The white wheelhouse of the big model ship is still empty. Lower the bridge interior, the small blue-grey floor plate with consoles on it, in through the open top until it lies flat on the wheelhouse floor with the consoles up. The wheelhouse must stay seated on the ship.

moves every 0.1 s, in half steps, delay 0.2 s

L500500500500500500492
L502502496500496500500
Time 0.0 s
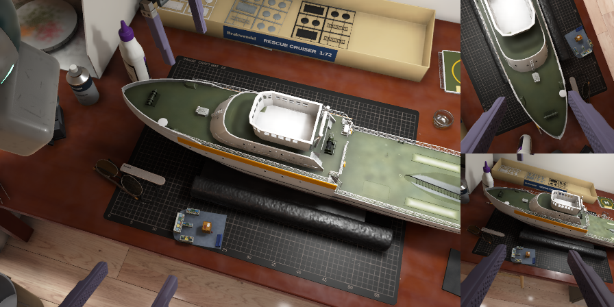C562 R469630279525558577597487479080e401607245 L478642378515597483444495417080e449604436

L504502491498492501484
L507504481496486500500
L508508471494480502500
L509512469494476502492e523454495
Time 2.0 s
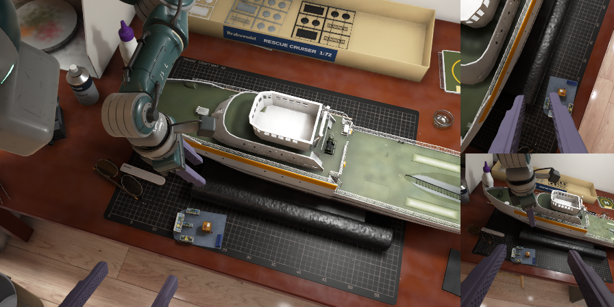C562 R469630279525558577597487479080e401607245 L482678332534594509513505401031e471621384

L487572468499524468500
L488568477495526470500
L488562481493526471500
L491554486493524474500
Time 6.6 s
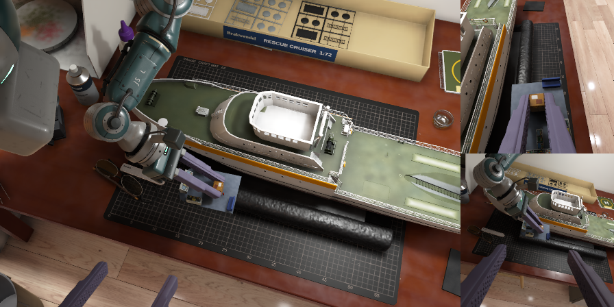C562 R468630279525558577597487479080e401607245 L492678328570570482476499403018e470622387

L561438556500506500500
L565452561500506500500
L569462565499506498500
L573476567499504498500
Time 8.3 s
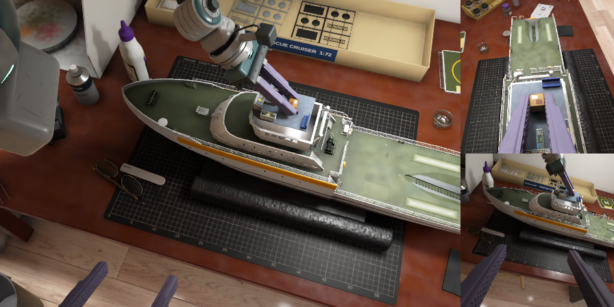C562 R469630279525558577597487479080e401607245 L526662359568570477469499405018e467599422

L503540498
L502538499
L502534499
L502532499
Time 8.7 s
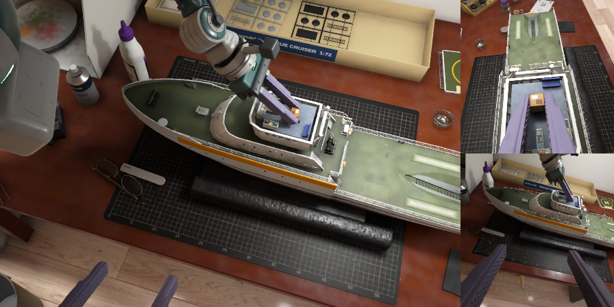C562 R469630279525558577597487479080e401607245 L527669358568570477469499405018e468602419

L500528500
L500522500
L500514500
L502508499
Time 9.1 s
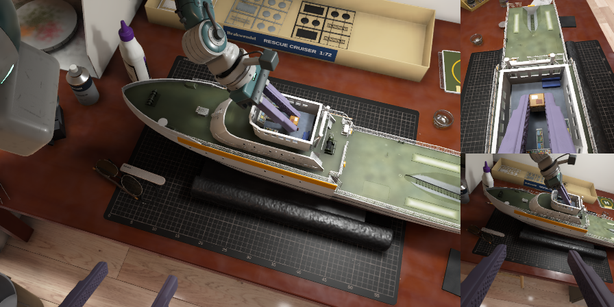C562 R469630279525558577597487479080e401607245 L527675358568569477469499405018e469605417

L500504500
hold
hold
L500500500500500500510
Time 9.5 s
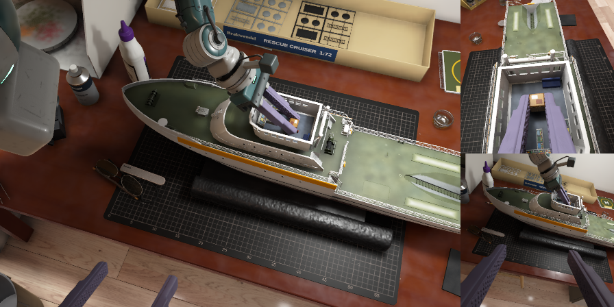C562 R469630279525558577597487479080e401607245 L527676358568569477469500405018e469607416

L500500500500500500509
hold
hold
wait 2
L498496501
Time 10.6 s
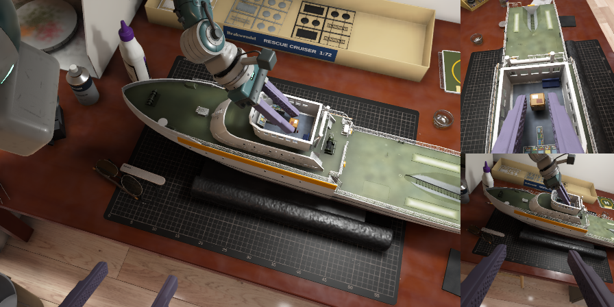C562 R469630279525558577597487479080e401607245 L526674359568569477469499405027e468606418

L473426510500500500529
L473424510
L478436507
L484454505
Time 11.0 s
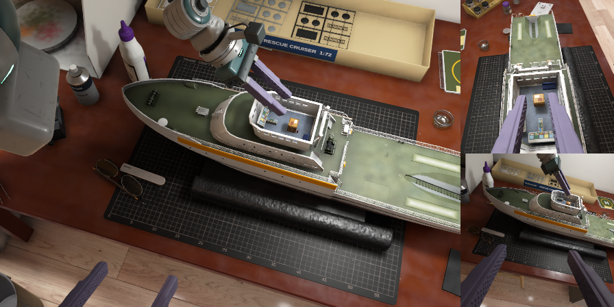C562 R469630279525558577597487479080e401607245 L521660361568569477469499405027e466600424

L492476503
L497490502
hold
L500500500
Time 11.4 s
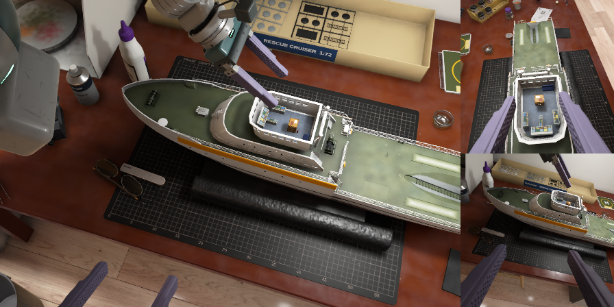C562 R469630279525558577597487479080e401607245 L518652362568569477469499405056e463596427

hold
hold
hold
hold
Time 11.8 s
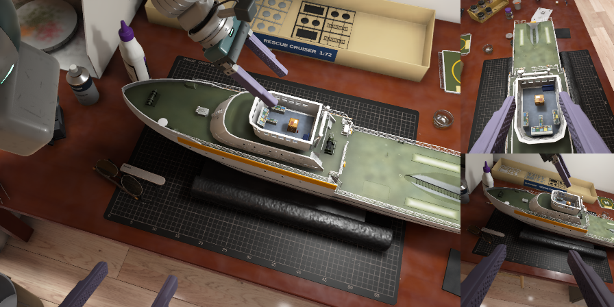C562 R469630279525558577597487479080e401607245 L518651362568569477469499405056e463596427

hold
hold
hold
hold
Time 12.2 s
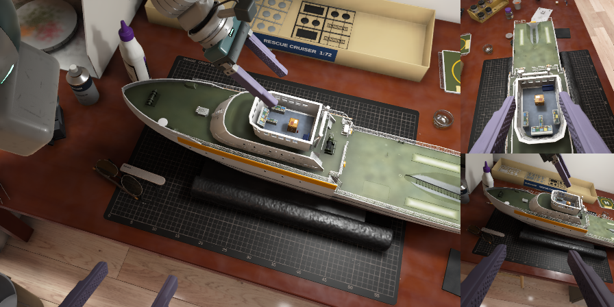C562 R469630279525558577597487479080e401607245 L518651362568569477469500405056e463596427

done
